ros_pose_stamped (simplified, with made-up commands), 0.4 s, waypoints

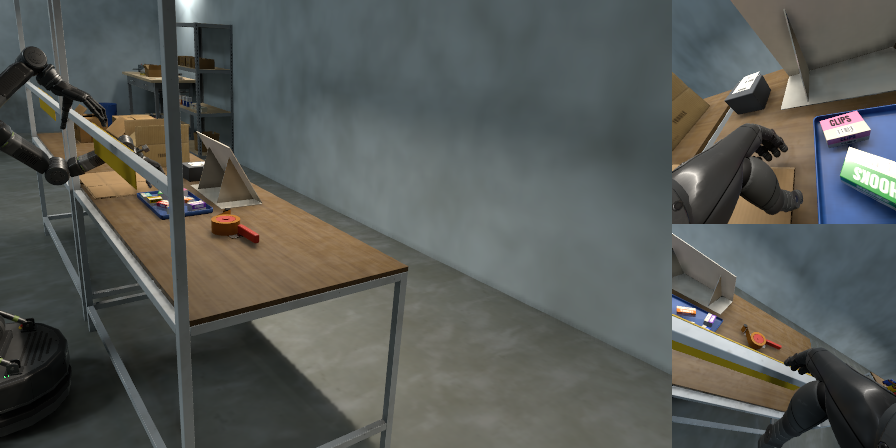R 440 -322 1203, 9 0 -100, 100 0 9, 96, tips 15 -12 123, 21 106 124, 4 106 125, -13 107 122, -28 104 102. L 658 351 825, 15 -15 -98, -75 -66 -2, 58, tips 15 -10 125, 21 -83 125, 4 -84 125, -12 -84 122, -26 -83 111. Base. Camera 611 -2182 1491, 33 89 -32, 94 -33 5
right_pose: {position: {x: 0.4402, y: -0.3216, z: 1.2028}, orientation: {x: 0.707, y: 0.706, z: 0.032, w: 0.030}}
right_gripper: {position: 0.0960}
right_thumb: {thumb_x: 0.0149, thumb_y: -0.0121, thumb_z: 0.1231}
right_index: {index_x: 0.0211, index_y: 0.1057, index_z: 0.1242}
right_middle: {middle_x: 0.0040, middle_y: 0.1063, middle_z: 0.1253}
right_ring: {ring_x: -0.0125, ring_y: 0.1067, ring_z: 0.1216}
right_little: {little_x: -0.0282, little_y: 0.1044, little_z: 0.1022}
left_pose: {position: {x: 0.6584, y: 0.3512, z: 0.8250}, orientation: {x: 0.906, y: -0.410, z: 0.101, w: 0.037}}
left_gripper: {position: 0.0579}
left_thumb: {thumb_x: 0.0154, thumb_y: -0.0105, thumb_z: 0.1249}
left_index: {index_x: 0.0212, index_y: -0.0833, index_z: 0.1254}
left_middle: {middle_x: 0.0041, middle_y: -0.0835, middle_z: 0.1254}
left_ring: {ring_x: -0.0124, ring_y: -0.0839, ring_z: 0.1216}
left_little: {little_x: -0.0262, little_y: -0.0827, little_z: 0.1109}
base: {forward: 0.0000, left: 0.0000, turn_left: 0.000}

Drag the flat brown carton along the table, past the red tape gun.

right_pose: {position: {x: 0.4399, y: -0.3222, z: 1.2027}, orientation: {x: 0.707, y: 0.706, z: 0.033, w: 0.030}}
right_thumb: {thumb_x: 0.0149, thumb_y: -0.0120, thumb_z: 0.1231}
left_pose: {position: {x: 0.6624, y: 0.3532, z: 0.8112}, orientation: {x: 0.908, y: -0.410, z: 0.084, w: 0.034}}
left_thumb: {thumb_x: 0.0152, thumb_y: -0.0099, thumb_z: 0.1249}
left_index: {index_x: 0.0212, index_y: -0.0835, index_z: 0.1254}
left_middle: {middle_x: 0.0041, middle_y: -0.0838, middle_z: 0.1253}
left_ring: {ring_x: -0.0125, ring_y: -0.0836, ring_z: 0.1216}
left_little: {little_x: -0.0271, little_y: -0.0862, little_z: 0.1093}
base: {forward: -0.0001, left: -0.0001, turn_left: 0.000}
